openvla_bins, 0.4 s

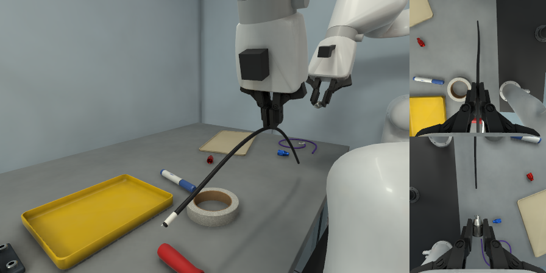R 316 -109 608, -30 95 2, -75 -25 61, 18. L 116 -41 387, 21 81 54, 76 22 -62, 5. Camera 1115, 0 -96 -26

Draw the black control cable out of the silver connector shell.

128 128 128 128 128 128 1 127 129 127 128 128 128 1
